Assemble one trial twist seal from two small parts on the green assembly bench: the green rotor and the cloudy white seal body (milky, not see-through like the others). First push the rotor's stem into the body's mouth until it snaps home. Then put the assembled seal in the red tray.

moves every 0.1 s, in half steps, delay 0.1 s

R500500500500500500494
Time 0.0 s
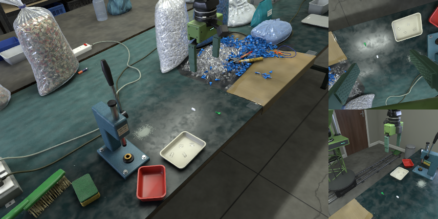C540 R524609432500600500428500431104e607501365

R498514506
R497538518502500502484
R496562528504500504500
R494574534504500506487
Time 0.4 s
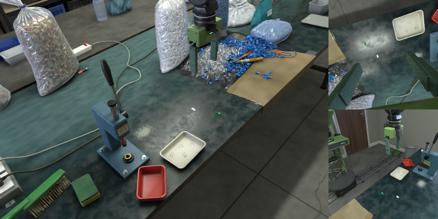C540 R524615435499600501428500431088e606503366

R492584539504498506500
R492590543506498506486
R492590543506500506500
R492588543506500506486
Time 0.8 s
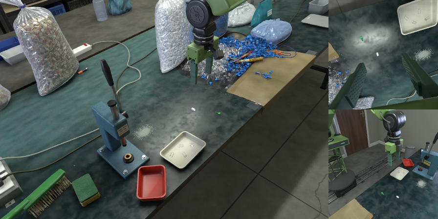C540 R522633443495600505428500430066e602512373

R492592543506500506500
R492590543506500506486
R493590545506498506500
R494590542506498506487
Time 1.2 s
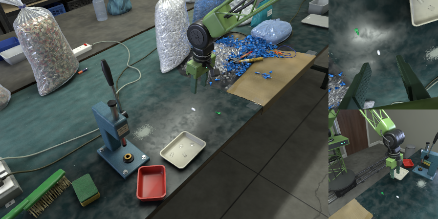C540 R520656454491599509429500430045e597528384

R494588540506500506500
R492584537506500506496
R494574528
R497562518502500502500
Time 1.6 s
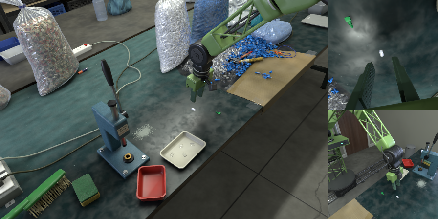C540 R519674462487598513429500430034e593541391

R499548510502500502500
R500536504
R502522502
hold
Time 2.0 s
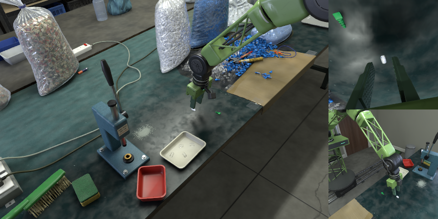C540 R519683463487598513429500430034e591546393

hold
hold
R498504500500500500491
R498524500
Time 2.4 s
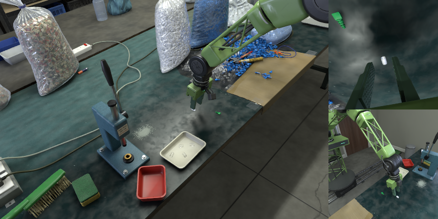C540 R519683463487598514429500430034e591547393

R498544502500502500485
R500546502
R500534500
R500516500
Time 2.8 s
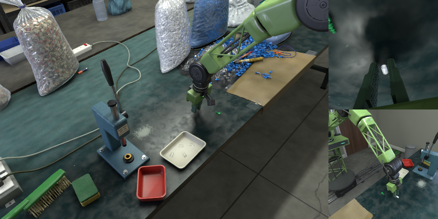C540 R518692463487598514428500430019e589553395

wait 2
R500504502
R498504504500500500491
R498504504500500500491
R500504502500500500484
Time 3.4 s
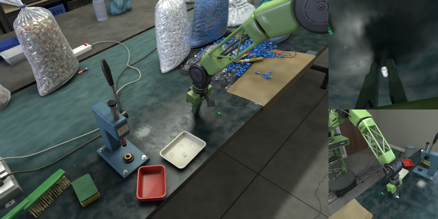C540 R518692464487598513428500430011e589553396

R500502500
hold
hold
R500498500500502500500
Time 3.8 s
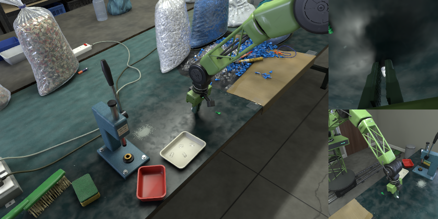C540 R518692464487598514428500430010e589553396

R502482496494504500500
R503462490488508501500
R496452474476518501500
R483454457464526500500
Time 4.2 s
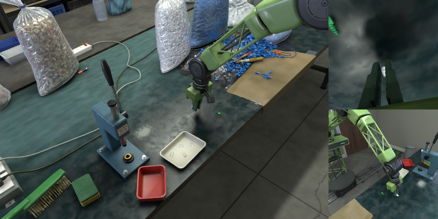C540 R518685461487599505423493436010e591550395

R469464442458528500500
R458470432456528503500
R454474431456530503500
R452474431456530503500
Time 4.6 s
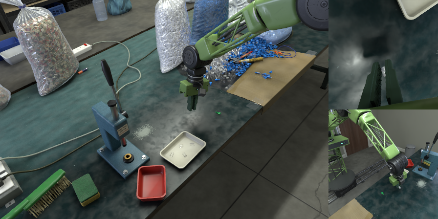C540 R510678447485596477412476460010e589553395

R452472431456530503500
R452472431456530501500
R452474433456530503500
R450476433456530503500
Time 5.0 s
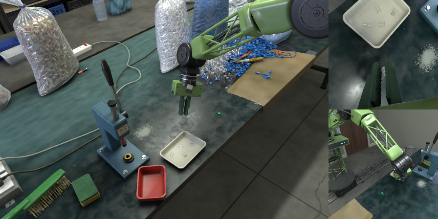C540 R500672432476585453406468490010e587557395

R450478435456528503500
R448482437458528502500
R446488439458530502500
R444490441456530503500
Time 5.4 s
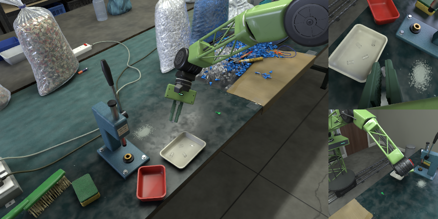C540 R489668418463567435407469521010e584561395

R443498443456530503500
R443500445456530503500
R443506447456532503500
R441510449458532500500
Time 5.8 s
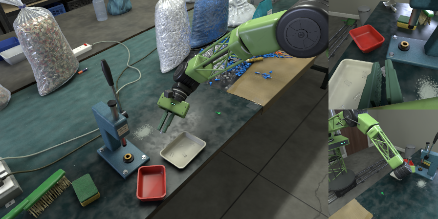C540 R477667406446544428416480550010e580568393

R441510449458530500500
R441512451460528502500
R445512455468522502500
R450508461478516501500
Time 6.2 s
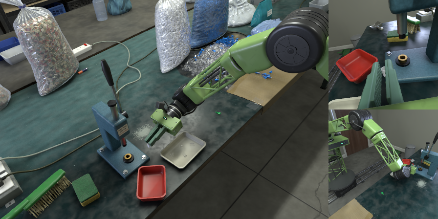C540 R464670396432523430428497569010e573575388

R462508470488510501500
R473508478
R485502489
hold
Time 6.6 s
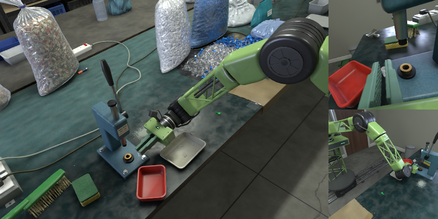C540 R458671391429519432431500572010e569578385

hold
hold
R478504507
R455510515
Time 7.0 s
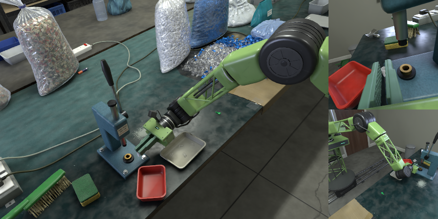C540 R456671391429519432431500572010e569580385

R449514517
R455510515
R471514510
R484522505
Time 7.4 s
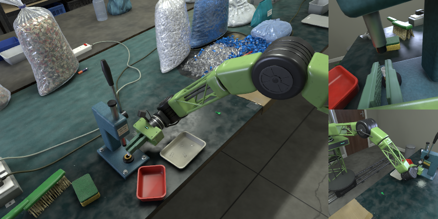C540 R447674394429519432431500572010e566591384

R496522502
R500520500
R500512500
hold
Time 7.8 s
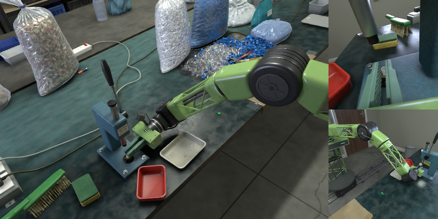C540 R446678395429519432431500572010e565594385

hold
R500502500500500500510
R500502500500500500508
hold
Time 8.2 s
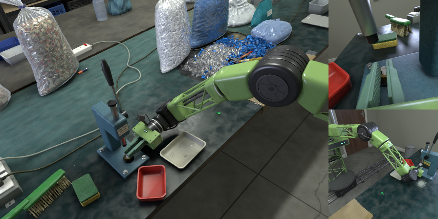C540 R446678395429519432431500572017e565595385

hold
R511496509
R530490526
R552482537508492500503
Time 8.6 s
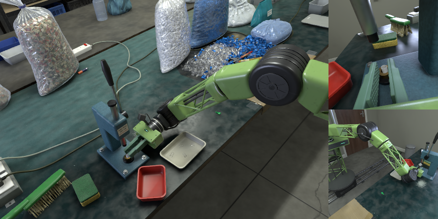C540 R449677397429519432431500572018e567593387

R568480538524480501500
R578482536534472500500
R582482533538468498500
R584482533540466498503
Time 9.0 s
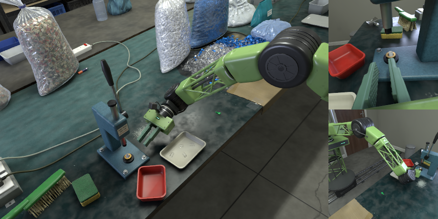C540 R465673405442535426419486557021e574583393

R584482535542466498500
R582486537540468498500
R584488539540468498500
R584494539540466498503
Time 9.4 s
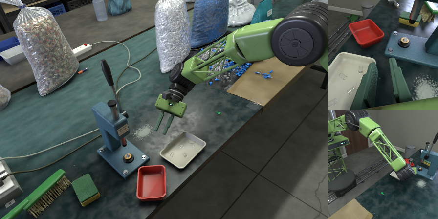C540 R481670413457554428410474534024e579573395

R583496541540466498500
R583502545542466498500
R585504547542466498500
R583506549540466498500
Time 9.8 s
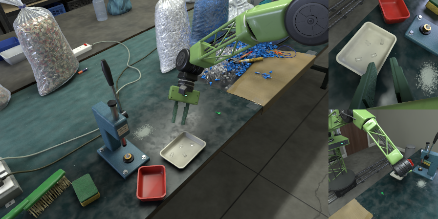C540 R502670423476577441405469497027e587557395

R581512551540468498500
R581514553542468498504
R581512553542466498500
R581514555540468498505
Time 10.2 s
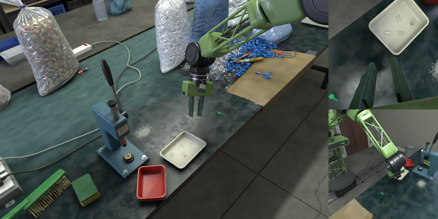C540 R517672434487591460409473470030e592548395

R581516557540468498500
R581514557542468498500
R577514556542468498500
R569518550538470498500
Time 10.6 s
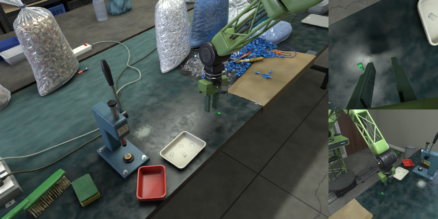C540 R535676446494599486419487443032e598537394

R554530541530476498500
R534536526520486499503
R515534511
R504524504502498498500
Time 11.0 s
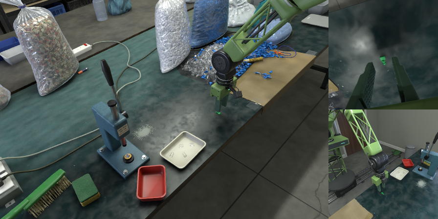C540 R545682454495600504428499430035e602533394

hold
hold
R500500498
hold
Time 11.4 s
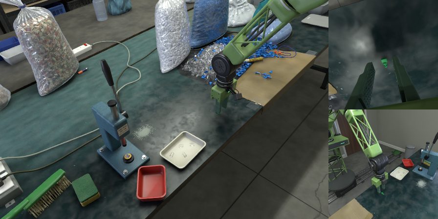C540 R545684454496600504429500430035e601535395

hold
hold
R498522502500502500489
R496542504500502500482
R496544502
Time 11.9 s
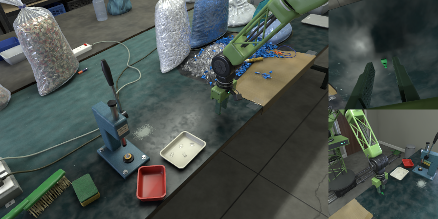C540 R545687454496600504428500430031e600539396

R500528500
R500514500
hold
R500502500500500502492
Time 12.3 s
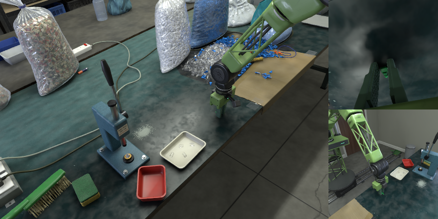C540 R545692454496600504428500430017e599541397

R500502500500500502492
R500500502502500500488
hold
R500500500500500500500
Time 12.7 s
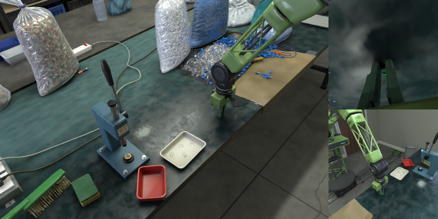C540 R545693454496600504428500430011e599541397

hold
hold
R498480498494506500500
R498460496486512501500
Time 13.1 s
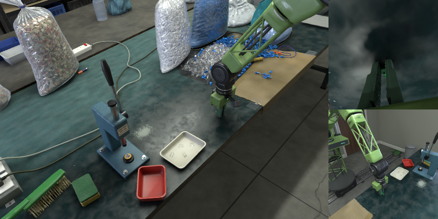C540 R545693454496600504428500430010e599541397

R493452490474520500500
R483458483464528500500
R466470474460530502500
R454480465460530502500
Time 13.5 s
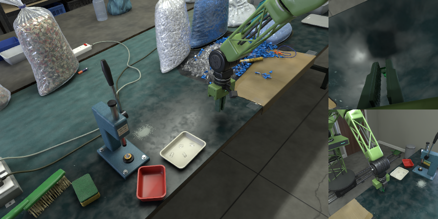C540 R542682451495599484417487446012e601541400

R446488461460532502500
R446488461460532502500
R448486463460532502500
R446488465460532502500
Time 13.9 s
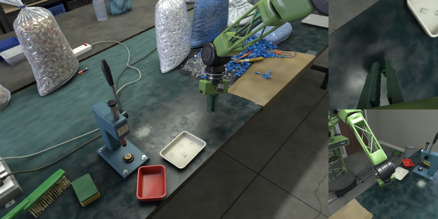C540 R531679443487590458407474473012e599551403

R446488465460532502500
R444486465460532502500
R444486465460532502500
R444486467460532502500
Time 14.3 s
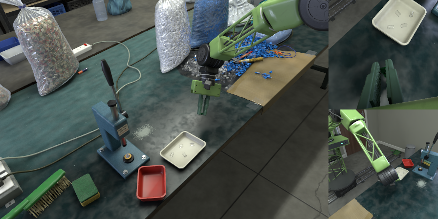C540 R519676435474574438405470504011e596560406

R446486467460532502500
R446486467460532502500
R444486469460532502500
R444488471460532502500
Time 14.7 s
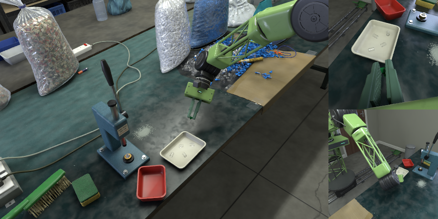C540 R507672428457554428410475535010e594567407

R446488473460532502500
R448486473460532502500
R446488475460532502500
R448488475464530502500
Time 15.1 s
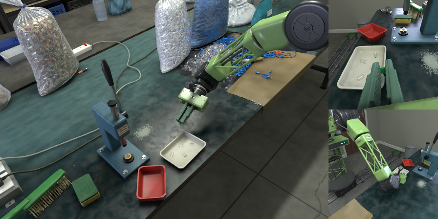C540 R496670423441534427420487558010e592570407

R457492476474522502500
R467496478486512501500
R481500487
hold
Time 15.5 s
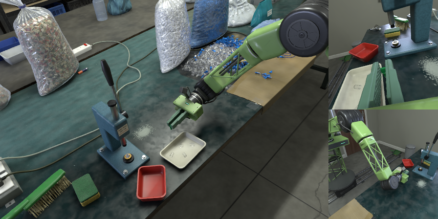C540 R486668417429519432431500572010e587572403

hold
hold
B500501500
B500508500
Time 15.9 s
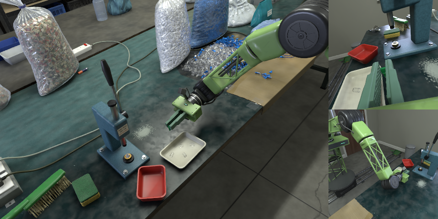C540 R486668417429519432431500572010e587572403

B500521500
B500536500
B500546500
B500551500
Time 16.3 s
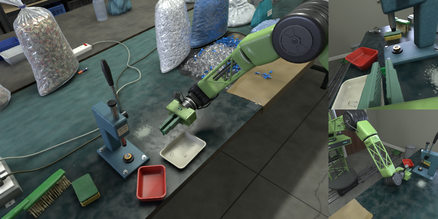C540 R476668407429519432431500572010e577572394

B500551500
B500546499
B500536499
B500523500
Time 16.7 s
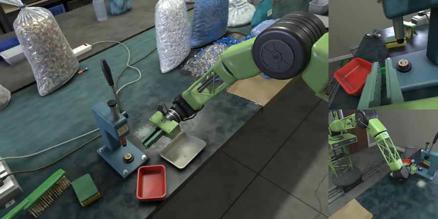C540 R461668393429519432431500572010e563572380

hold
hold
hold
hold
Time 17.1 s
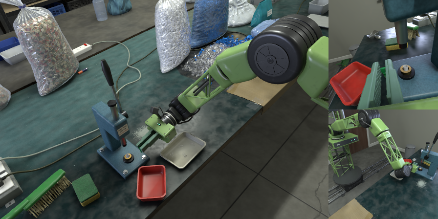C540 R460668392429519432431500572010e561572378

hold
hold
R496500500
R478504503
R460506506
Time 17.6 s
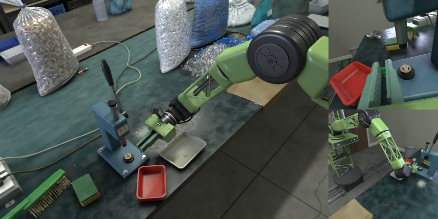C540 R460668392429519432431500572010e561573378

R448510507
R448510507
R456510507
R470510504
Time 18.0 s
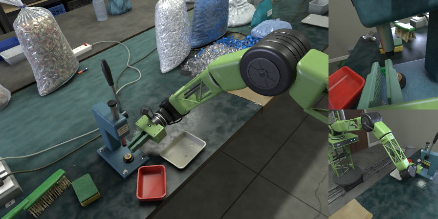C540 R448670393430519432430500572010e556583377

R484514503
R496520500
R500522500
R500520500
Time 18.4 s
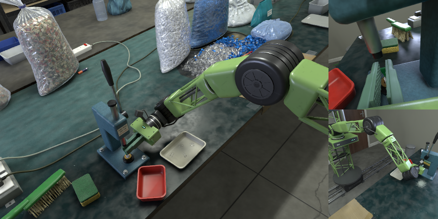C540 R446674394429519432431500572010e555587377

R500512500
R500504500
hold
hold
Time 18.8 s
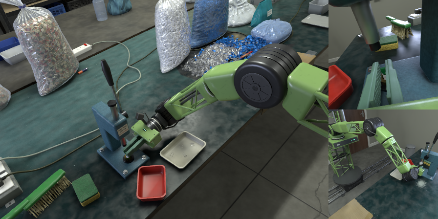C540 R446676394429519432431500572010e555589377

R500502500500500500510
R500502500500500500507
R498500500
hold
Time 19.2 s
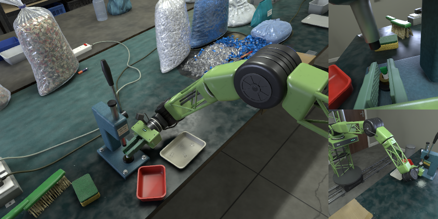C540 R445676394429519432431500572018e555589377

R511496509
R530488526
R544474541498500500505
R555462551496500500500
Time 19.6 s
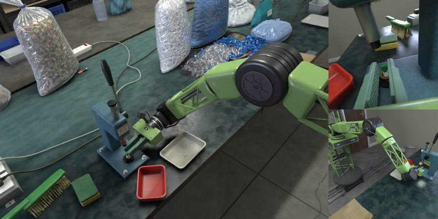C540 R449674398429519432431500572018e558586380

R553448553492500500509
R545430551490500503500
R526416541490500503503
R506404528492500502500
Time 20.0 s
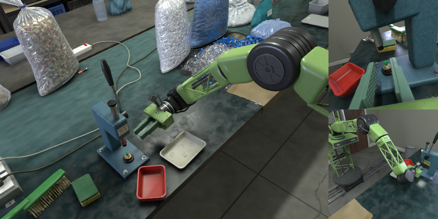C540 R459663408429515431431503572027e565581385

R489400517492500502504
R481396513492500502500
R481398513490500501503
R483398515490500501500
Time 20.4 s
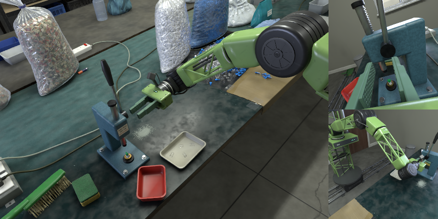C540 R457638413429509431431507572036e568570384

R483398515490502503503
R483398515492502502500
R479400509492500502504
R472402502490500503500
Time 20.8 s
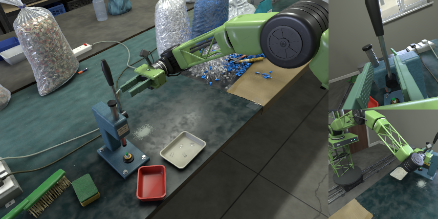C540 R454619416428505431431511572040e569565383

R463424488492502502500
R456450472
R454474465
R460490466
